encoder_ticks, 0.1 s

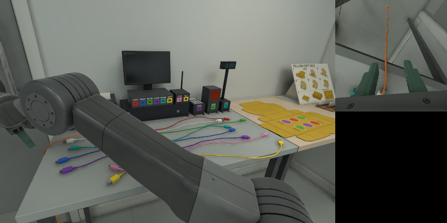R joints -55 73 14 -14 98 -70, 584 536 845, 14 -22 -97, 83 55 0, 40. Torso joints 330. Base. Camera -60 241 1195, 87 -31 -39, -32 -95 3
1427,2882,2209,1889,3159,1250,40,330,0,0,2048

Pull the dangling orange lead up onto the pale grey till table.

1403,2933,2191,1815,3166,1270,40,330,0,0,2048
